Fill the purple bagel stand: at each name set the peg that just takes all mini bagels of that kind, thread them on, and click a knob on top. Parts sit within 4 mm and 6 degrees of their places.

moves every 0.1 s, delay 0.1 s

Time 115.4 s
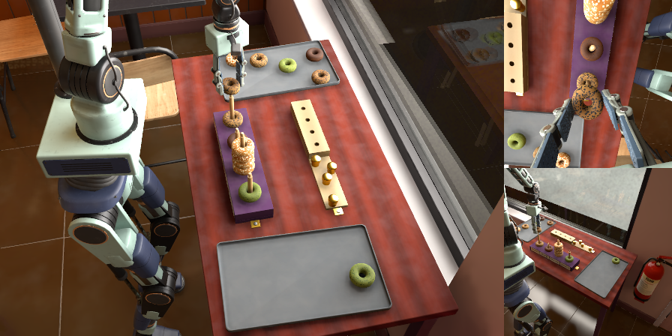C550 R483733521500600500415500447051e425602497

R500506498
R500512497
R500518497
R500521499
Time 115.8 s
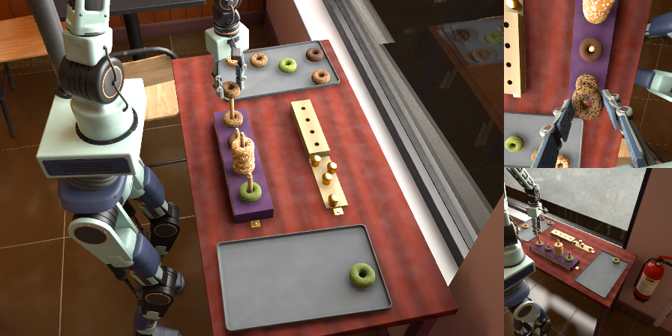C550 R483737520500600500415500447051e426603499

R499525499
R500527499
R500530500
R500530500
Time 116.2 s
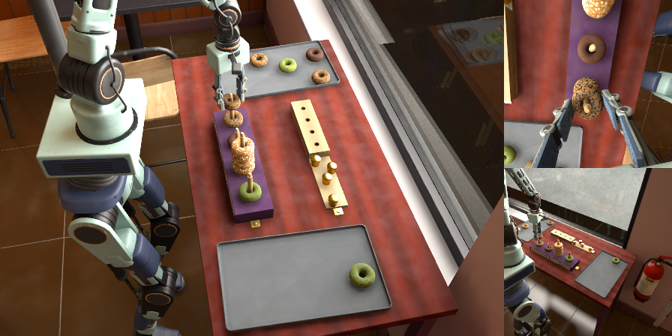C550 R483748520500600500415500447051e432606506

R500524500
R500515500500500500515
R499508500
hold
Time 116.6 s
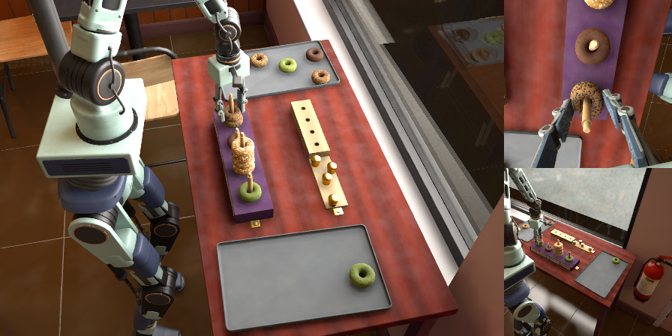C550 R483757520500600500415500447059e439611512

hold
hold
hold
R500500500500500500484
hold
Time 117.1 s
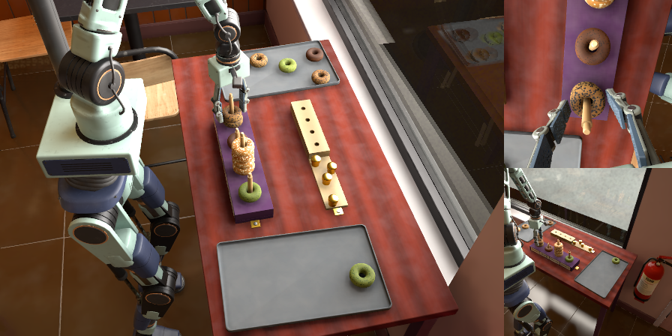C550 R483758520500600500415500447066e440612512

hold
hold
hold
hold
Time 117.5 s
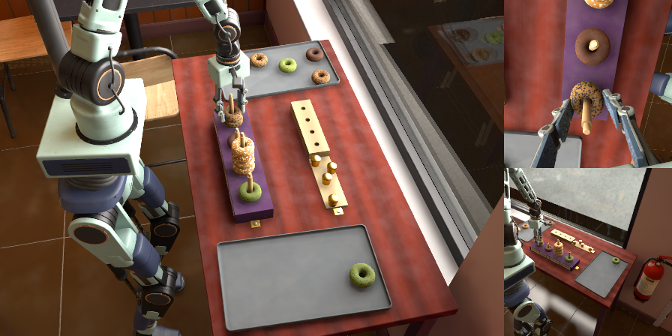C550 R483757520500600500415500447053e440612512

hold
hold
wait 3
R502500500
R504500499500500500515
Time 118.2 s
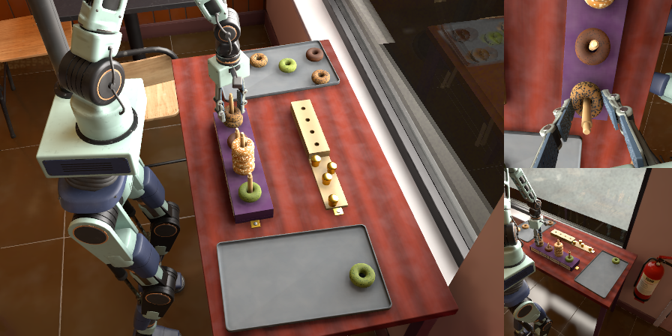C550 R483757520500600500415500447051e440612512

R504500499
hold
hold
hold
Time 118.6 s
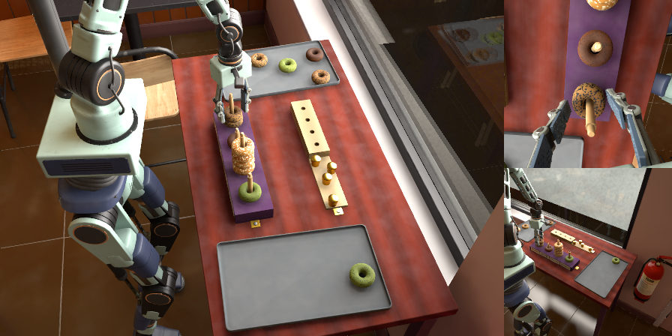C550 R484757519500600500415500447066e440612512

hold
R500500500500500500484
hold
hold
hold
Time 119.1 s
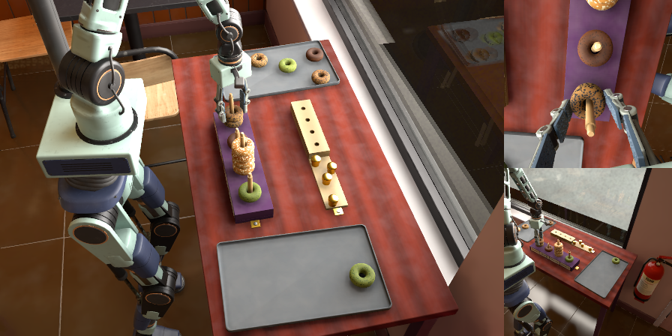C550 R484757519500600500415500447058e440612512

hold
hold
hold
hold
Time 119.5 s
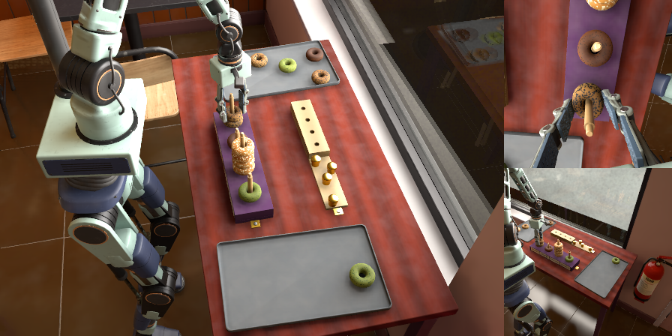C550 R484757519500600500415500447052e440612512

hold
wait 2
R499500502
R498500504500500500515
R498500503
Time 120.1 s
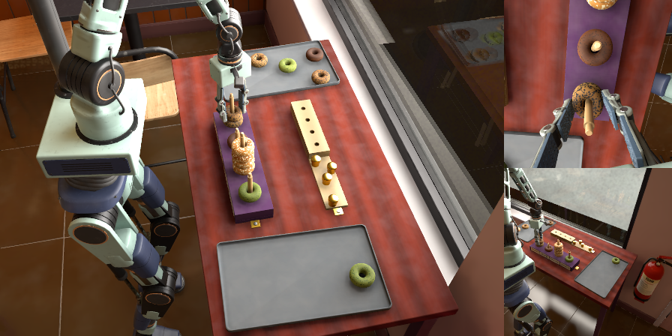C550 R484757520500600500415500447051e440612512

hold
hold
hold
hold
R500492500
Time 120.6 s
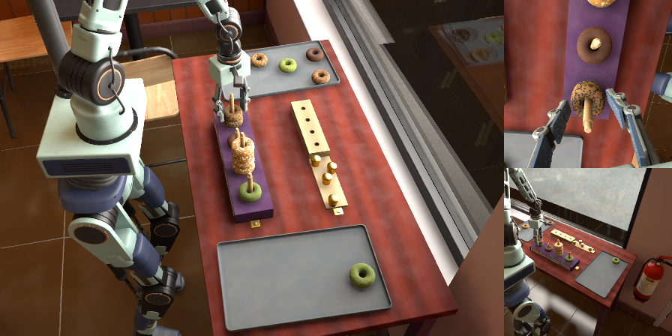C550 R484757520500600500415500447066e440612512

R500481501500500500504
R500468502
R500462507
R500472525
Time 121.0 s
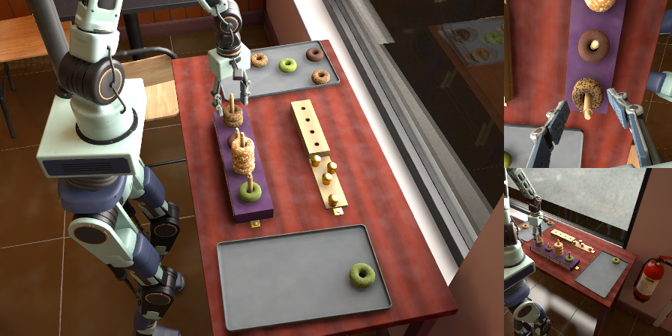C550 R484750521500600500415500447070e434608508

R499490543
R500503553
R500507555
R499510553
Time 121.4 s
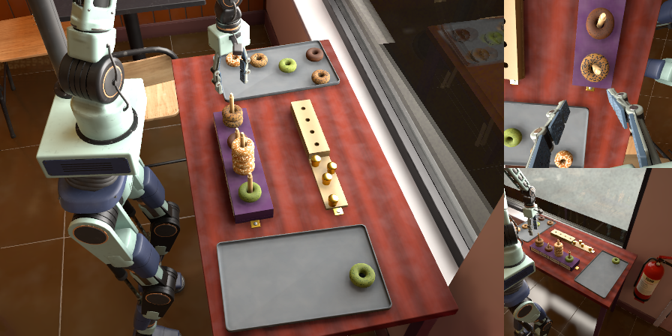C550 R484743536500600499415500447070e429608512

R499512552
R500512552
R500512552
R500512552e498524530
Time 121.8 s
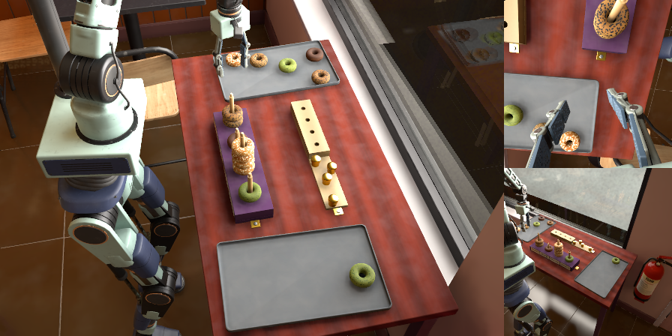C550 R484747559500600499415499447070e430617526

R500513553
R500513552
R499514551
R500517546
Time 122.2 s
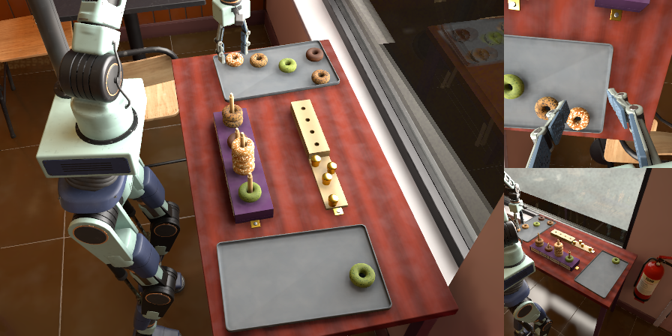C550 R483753582500600499415499447070e431629539

R500520539
R501519526
R501516513
R501509503
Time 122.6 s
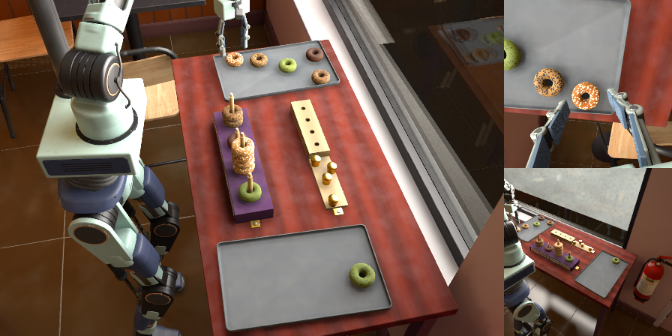C550 R483761599500600499416499446070e432642548

hold
hold
R500499500
R500500500
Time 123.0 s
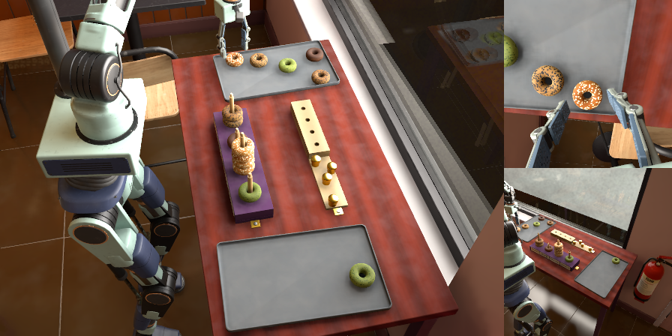C550 R483763600500600500416500447070e433643549

R500505500
R500510500
R500516501
R500519501
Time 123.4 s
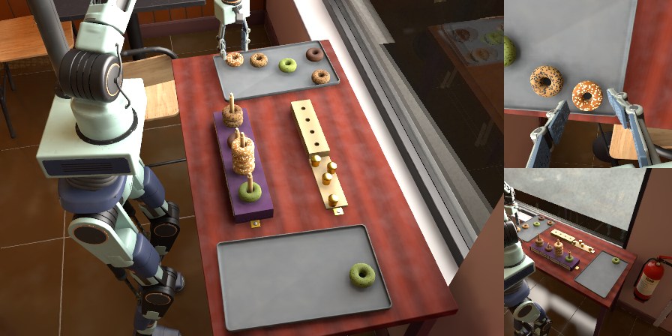C550 R483765600500600500415500447070e433645550

R500518500
R500512499
R500506499
hold
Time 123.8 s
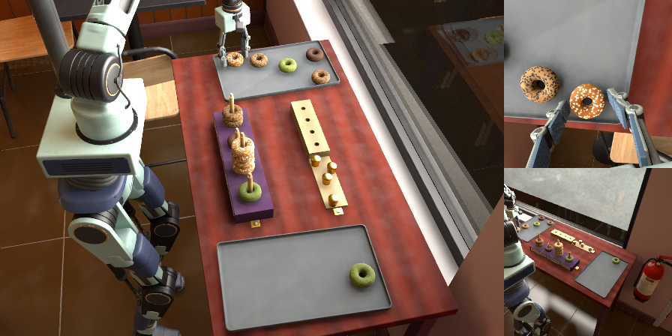C550 R483772600500600500416500446070e435649551

hold
R500500500500500500480
hold
hold
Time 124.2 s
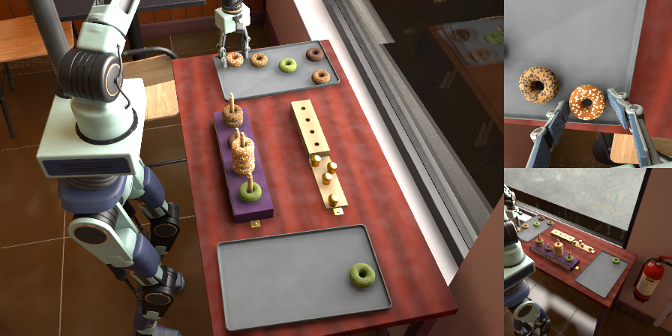C550 R483773600500600500416500446069e435649551

hold
hold
hold
hold
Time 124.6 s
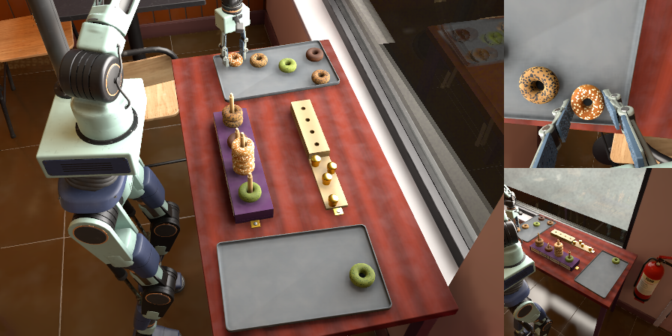C550 R483773600500600500416500446053e435649551

hold
hold
hold
hold
R500491500
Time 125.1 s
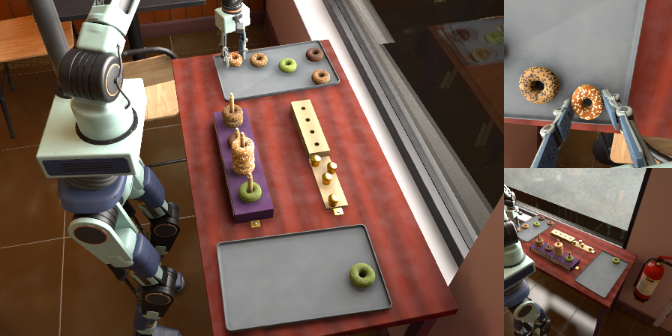C550 R483773600500600500416500446051e435649551

R501481498
R501472486
R502470471
R503471459
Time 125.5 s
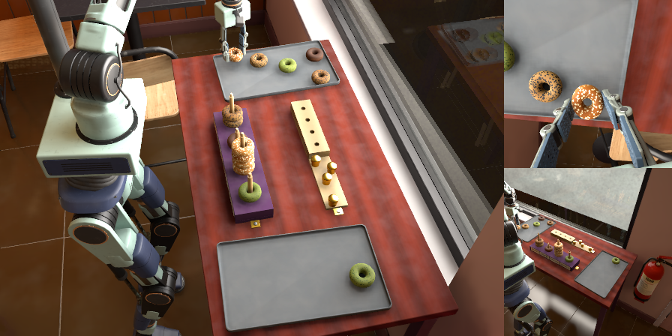C550 R484764596500600500416500446051e433643549

R503474453
R503476449
R504476449
R504476450
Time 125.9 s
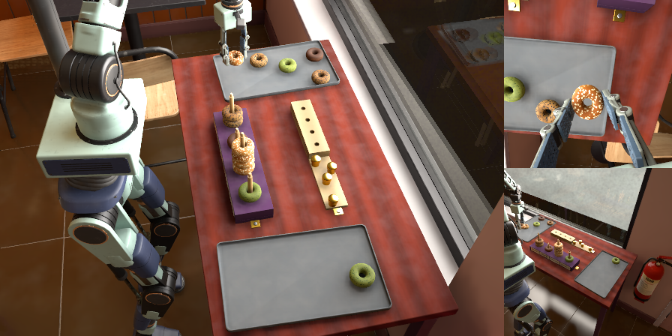C550 R485753575500600501416501447051e432627537

R504476450
R504477449e494476470
R504477449
R504476450
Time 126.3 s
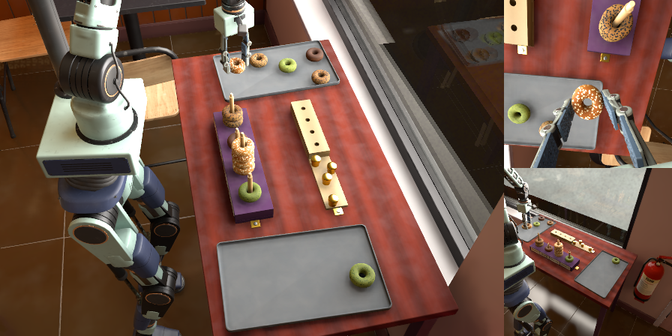C550 R486742553500600501415501447051e431615522

R505476449499500500500
R504479449
R504482448
R505487447
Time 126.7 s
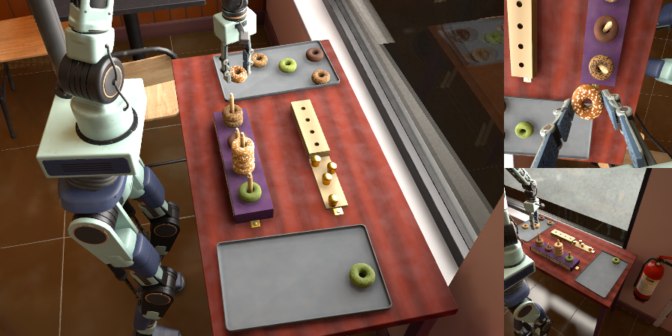C550 R488733531501600501416501446051e428606506

R505491446
R504492445
R504492444
R505492445
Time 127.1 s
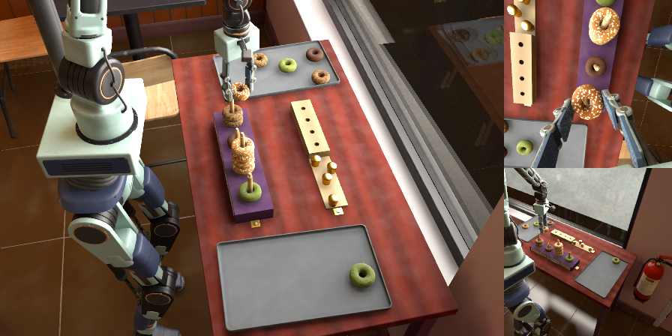C550 R490729507500600501416501446051e426601492

R505492445
R504493449
R504495453
R503500466
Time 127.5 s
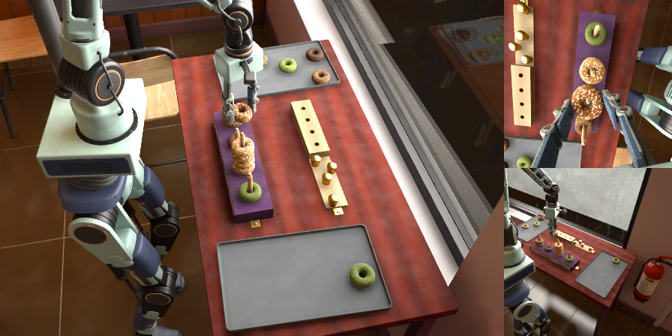C550 R491725484500600501416501446051e424599483

R502506481
R501506492
R501502498
hold
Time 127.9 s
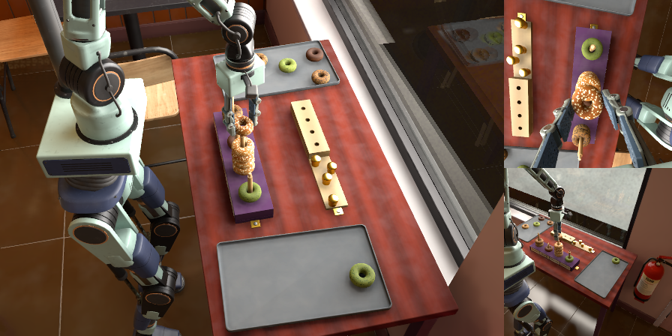C550 R492727476500600500416500446051e426599482

hold
R500507500
R499515499e511504513
R499521499
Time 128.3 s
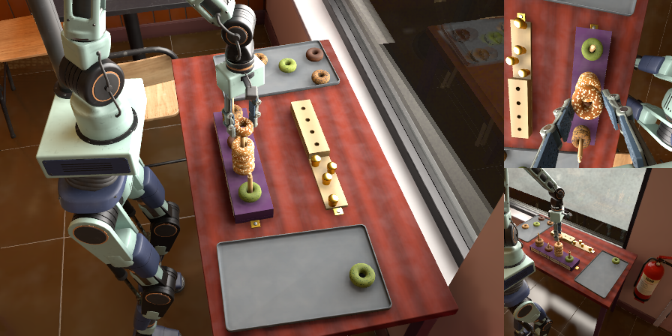C550 R492729476500600500416500447051e427600483

R500523500
R500521500
R500516500500500500515
R500508499
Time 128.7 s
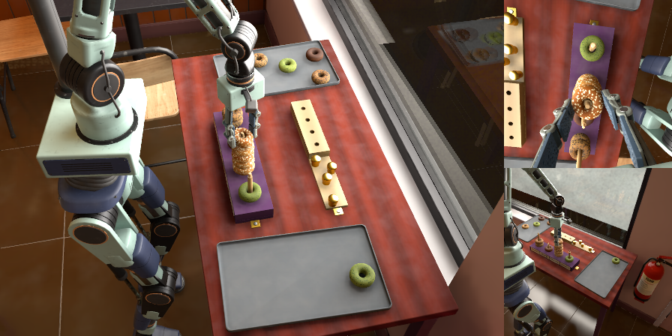C550 R492738476500600500415500447051e434602490

hold
R500500500
hold
hold
hold
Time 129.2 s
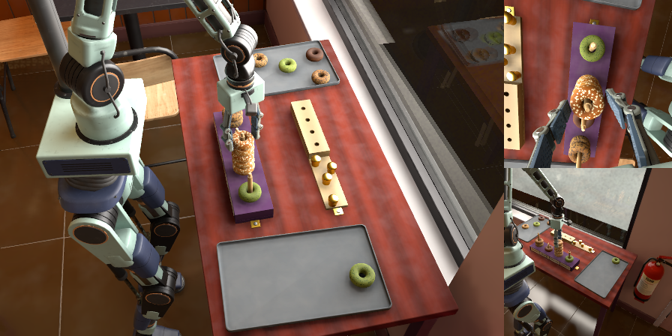C550 R492740476500600500416500446066e436603491

R500491500
R500481500
R501468499
R504461496500499500504
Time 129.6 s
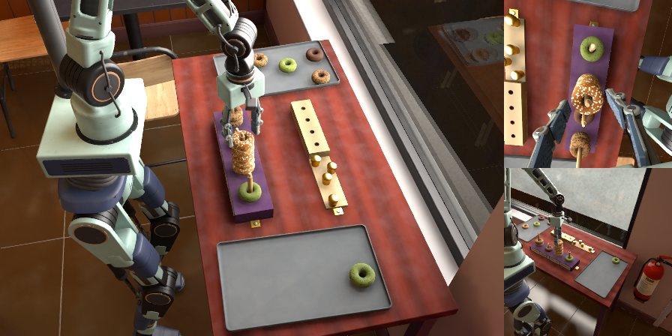C550 R491734476500600500416500446066e433602488

R514467485500496500500
R525480473500493500500
R532498466500491501500
R533511463500490501500
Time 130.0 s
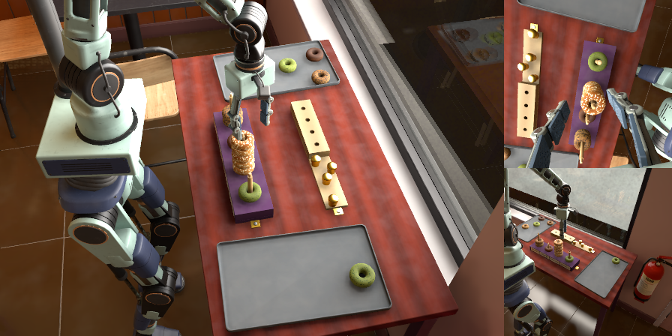C550 R499722467501600500420501440070e428600483

R533517462500490500500
R534518461500490499500
R534518462500489499500
R534518463500489499500
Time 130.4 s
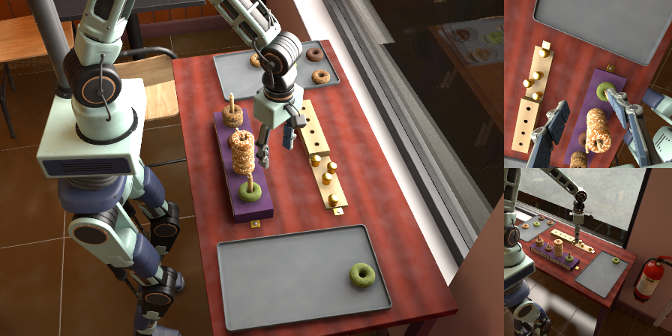C550 R513729451500600500430500429070e449607486

R534518462500490499500
R533517463499490499500e538526484
R534518462499490499500e536528482
R535518463500490499500e533530477
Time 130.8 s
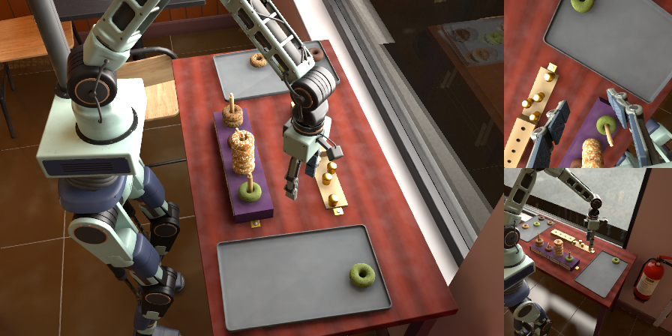C550 R528736434499600500442500419070e467618480

R533517463500490499500
R534517462500490499500
R534517463499490499500
R534518463499490498500
